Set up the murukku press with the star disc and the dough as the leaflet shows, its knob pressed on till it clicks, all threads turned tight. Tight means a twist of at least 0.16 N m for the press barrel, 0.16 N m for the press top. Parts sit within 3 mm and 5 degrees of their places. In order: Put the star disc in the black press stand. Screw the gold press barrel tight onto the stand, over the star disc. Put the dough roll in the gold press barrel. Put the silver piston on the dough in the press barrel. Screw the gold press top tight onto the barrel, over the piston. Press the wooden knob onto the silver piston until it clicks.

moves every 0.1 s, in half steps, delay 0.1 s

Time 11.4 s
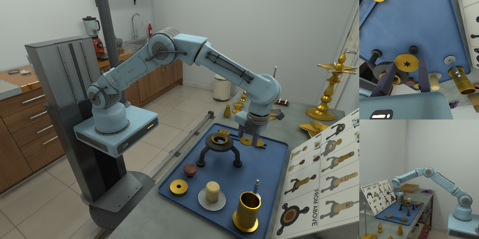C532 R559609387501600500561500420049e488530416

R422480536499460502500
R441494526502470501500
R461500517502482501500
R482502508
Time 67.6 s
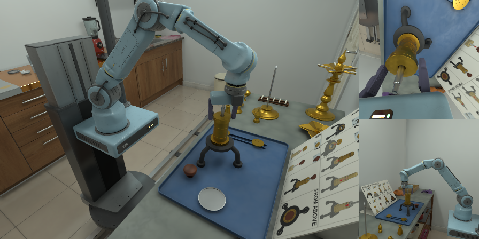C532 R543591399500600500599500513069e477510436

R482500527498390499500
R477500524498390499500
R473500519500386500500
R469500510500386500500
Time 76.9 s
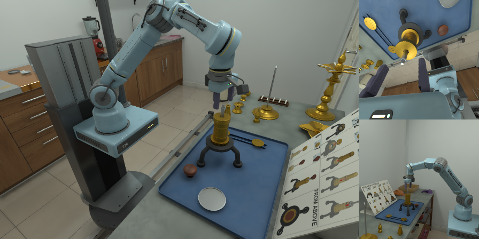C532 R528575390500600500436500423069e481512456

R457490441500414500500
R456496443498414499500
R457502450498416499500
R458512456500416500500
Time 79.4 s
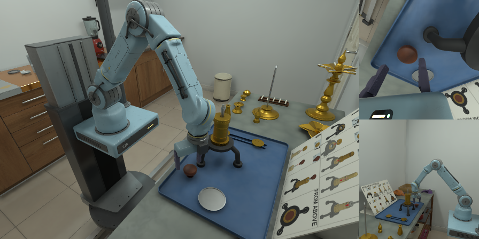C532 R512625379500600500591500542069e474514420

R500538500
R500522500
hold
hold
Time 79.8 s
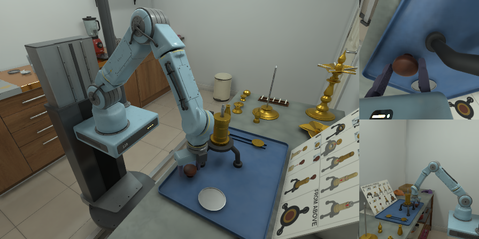C532 R512633379500600500591500542057e477518417

hold
R497500501500500500460
R496500500500500500460
R496500500500500500460
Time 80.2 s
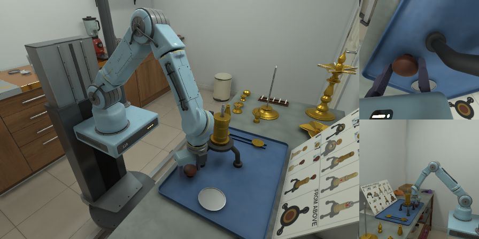C532 R512633379500600500591500542056e477518417

R498500499500500500460
R500500500500500500490
R500500500500500500490
R500500500500500500490
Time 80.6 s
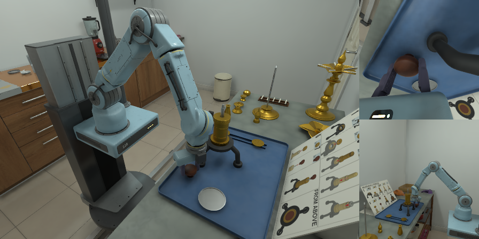C532 R512633379500600500591500542046e477518417

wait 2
R500482500
R500460500
R502430501
R503404502
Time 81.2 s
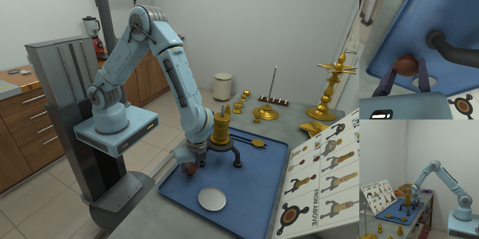C532 R512629379500600500591500542046e475516418

R509390508
R515386513
R527388522
R535392527
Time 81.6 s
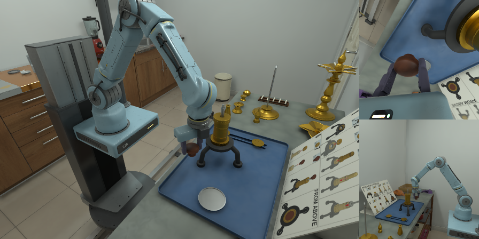C532 R514606380500600500591500542046e467506426

R544396532500498500500
R548400537
R553404540
R558412544
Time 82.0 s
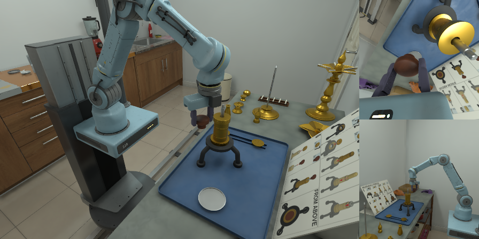C532 R523583387500600500591500542046e462501434

R563432547
R561458546
R552482539502500501500
R535496527
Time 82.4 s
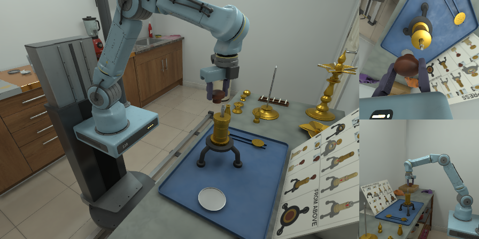C532 R535568397500600499591500542046e465503437

R516502512
R505502503
hold
hold
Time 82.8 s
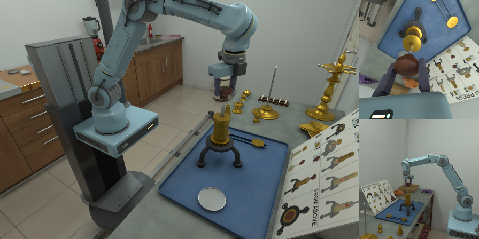C532 R540567400500600500591500542046e469504438

R500520500
R499538497
R501538498
R500524500
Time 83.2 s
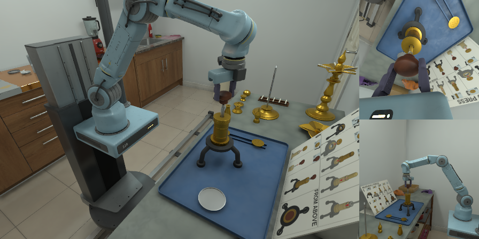C532 R540572400500600500591500542046e469505438

R499512502
R500504500
hold
hold
R500522500
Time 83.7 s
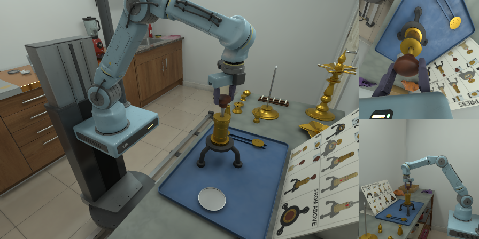C532 R540575400500600500591500542046e470505438

R500540500
R500534500
R501528498
R501506498
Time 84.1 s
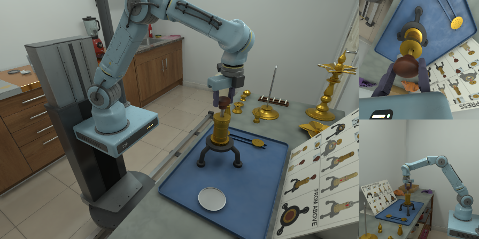C532 R540578400500600499591501542047e471506438

R500490500
R500484500
R500484500
hold
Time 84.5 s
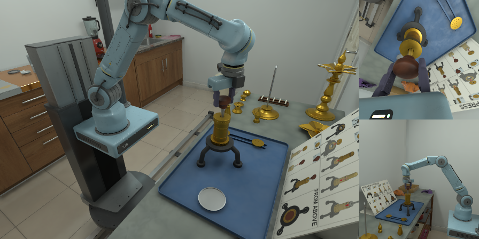C532 R540576400500600500591500542046e470505438

hold
R500498500
hold
R500500500
R500506500
R500510500
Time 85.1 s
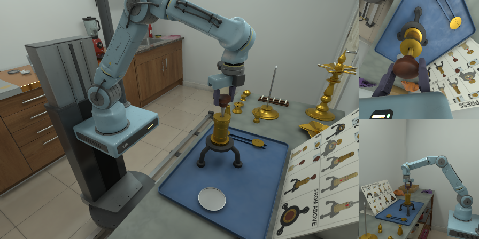C532 R540576400500600500591500542046e470505438

R500508500
hold
R500498500
hold
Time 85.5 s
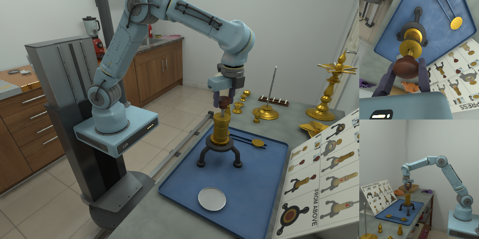C532 R540577400500600500591500542046e470506438

R500498500500500500526
hold
hold
hold
hold
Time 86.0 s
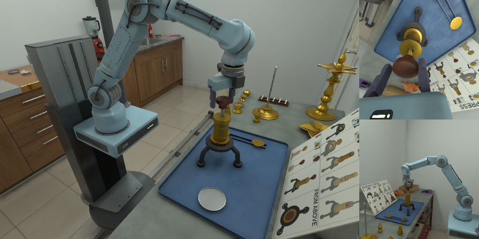C532 R540577400500600500591500542066e470506438

hold
R500500500
R503494502
R505482503
R503460502
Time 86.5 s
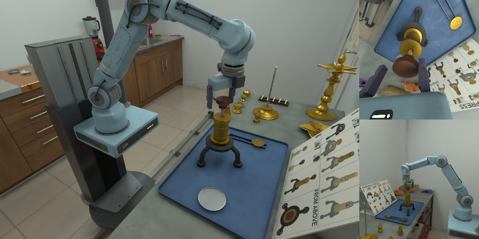C532 R541577400500600500591500542072e470506438

R496440502
R481432510
R462438518
R445456524
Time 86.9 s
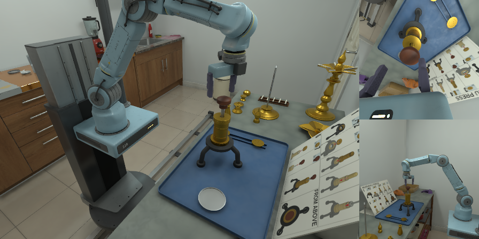C532 R539565401500600500591500542072e467503439

R436476528
R446488522
R463492516
R483496509
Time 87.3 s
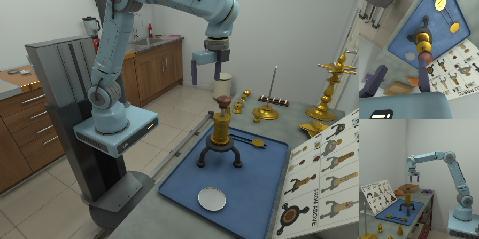C532 R527558407500600500591500542072e455496443

hold
hold
hold
hold
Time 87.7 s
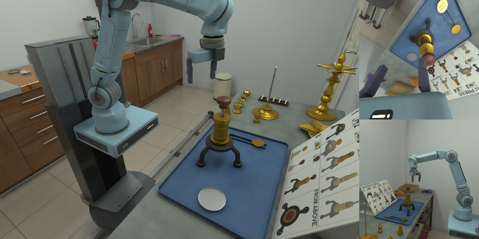C532 R525558408500600500591500542072e452495444

hold
hold
hold
hold
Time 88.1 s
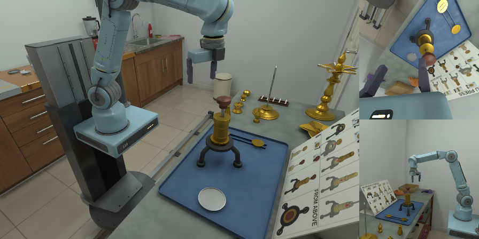C532 R525558408500600500591500542072e452495444

hold
hold
hold
hold
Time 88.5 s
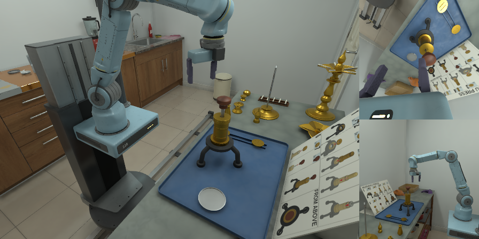C532 R525558408500600500591500542072e452495444

done
